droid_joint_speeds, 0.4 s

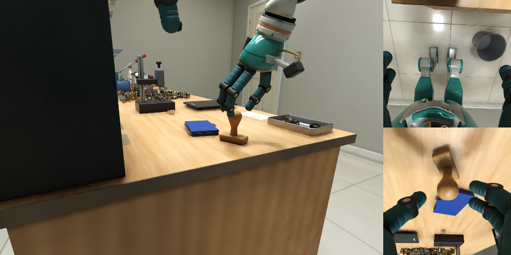R joints 70 94 -36 123 -102 70 132, 524 -315 87, 41 7 -91, -18 98 0, 52, tips 0 -35 145, 12 35 146, -12 35 146. L joints 129 37 -60 109 -72 103 14, 371 -31 210, 0 0 -100, 0 -100 0, 126, tips 0 75 145, 12 -74 147, -12 -74 147. Torso joints 339. Camera 175 -39 158, 88 -40 -27, -41 -91 0

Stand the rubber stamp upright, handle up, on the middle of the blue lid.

[-0.02, -0.12, -0.06, -0.07, -0.13, -0.01, 0.00, 0.67, 0.000, 0.007, 0.000, 0.000, -0.010, 0.000, 0.000, -0.013, 0.000, 0.00, 0.00, 0.00, 0.00, 0.00, 0.00, 0.00, 0.00, 0.000, 0.000, 0.000, 0.000, 0.000, 0.000, 0.000, 0.000, 0.000, 0.000]
